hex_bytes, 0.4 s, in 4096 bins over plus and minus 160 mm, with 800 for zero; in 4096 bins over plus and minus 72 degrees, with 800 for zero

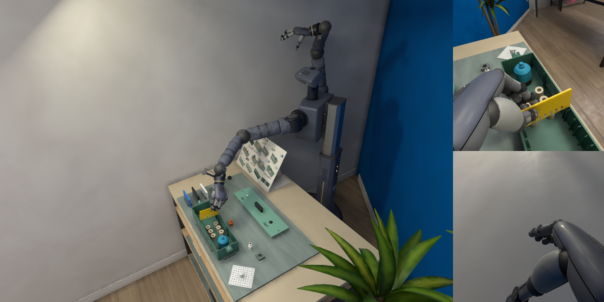R 363 393 1828, -58 73 36, -80 -60 -6, 96, tips 15 -12 123, 21 106 124, 4 106 125, -13 107 122, -28 104 102. L -181 1076 1118, -44 86 -25, -42 5 91, 0, tips 16 -41 124, 24 -55 126, 5 -53 125, -10 -43 56, -22 -42 51. Base. Camera 1219, -5 53 84, 100 10 0

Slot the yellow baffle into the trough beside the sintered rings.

8008008008008008000008008008008008008008008008008008008008008008007DA80A8AC8007A5809FF98008008008008008008027EC811800800800800800800800800800
